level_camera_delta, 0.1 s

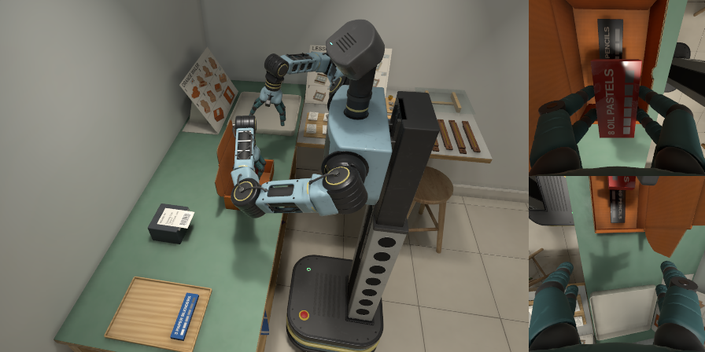R -12 776 1171, -17 98 3, -97 -17 18, 112, tips 19 -66 131, 19 66 131, -19 66 131, -19 -66 131. L -82 904 980, 1 100 -1, 98 -1 -18, 51, tips 19 33 131, 19 -34 131, -19 -34 131, -19 34 131. Base. Camera 1027, -2 68 73, 100 3 0

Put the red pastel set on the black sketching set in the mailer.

R500500500500500500500t500500500i500499500m500500500r500500500 L493502532501500501485t500491498i500516497m500515497r500485497 B500500500
